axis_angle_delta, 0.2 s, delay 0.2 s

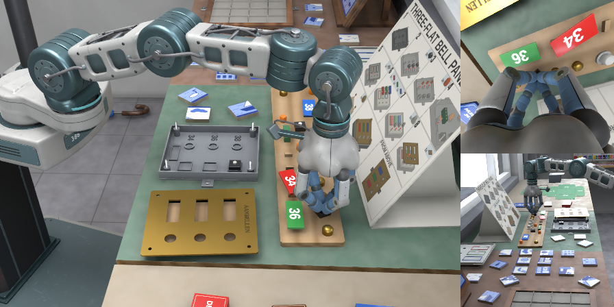R 755 -87 40, 0 0 -100, 70 71 0, 4, tips 0 -12 156, 12 0 156, 0 11 156, -11 0 156. Base. Camera 890 -867 725, -30 75 -59, 93 35 -3

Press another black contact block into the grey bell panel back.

position: 0.4 -0.2 -0.2; rotation: -0.76 0.65 -0.04 0.1; gripper: 0.9; thumb: 0.0 -0.2 0.1; index: 0.3 0.0 0.2; middle: 0.0 0.4 0.2; ring: -0.3 0.0 0.2
